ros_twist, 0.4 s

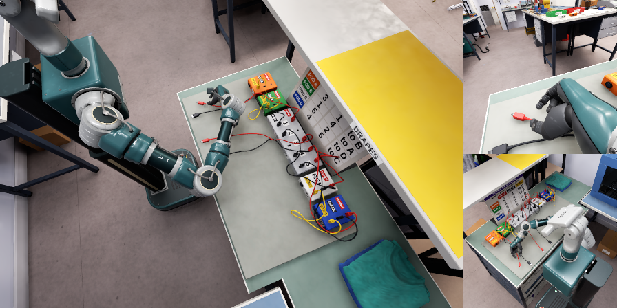R 411 44 881, -56 37 -74, 55 84 0, 10, tips 15 28 124, 16 64 125, 6 44 75, -10 40 66, -21 39 60. Base. Camera 324 -592 1723, 9 37 -92, 93 -35 -5

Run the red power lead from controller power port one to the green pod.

twist: {linear: {x: -0.034, y: 0.023, z: -0.026}, angular: {x: 0.00, y: 0.00, z: 0.00}}
gripper: {position: 0.010}
thumb: {thumb_x: 0.000, thumb_y: 0.000, thumb_z: 0.000}
index: {index_x: 0.000, index_y: 0.000, index_z: 0.000}
middle: {middle_x: 0.000, middle_y: 0.000, middle_z: 0.000}
ring: {ring_x: 0.000, ring_y: 0.000, ring_z: 0.000}
little: {little_x: 0.000, little_y: 0.000, little_z: 0.000}
cmd_vel: {linear: {x: 0.000, y: 0.000}, angular: {z: 0.000}}
